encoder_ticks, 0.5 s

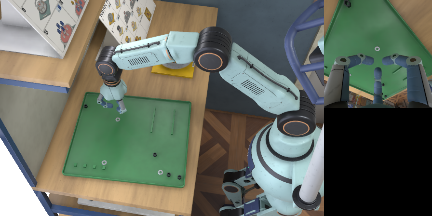R joints 2 40 70 0 63 163, 597 -27 89, -1 0 -100, -97 -25 1, 22, tips 0 -19 133, 16 10 132, -16 9 132. Torso joints 274. Base. Camera 290 795 1255, 9 -59 -81, -98 -17 1
2076,2497,2843,2049,2766,3904,22,0,-19,133,16,10,132,-16,9,132,274,0,0,2048

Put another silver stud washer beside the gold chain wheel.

2074,2536,2862,2051,2706,3905,22,0,-19,133,16,9,132,-16,9,132,274,0,0,2048
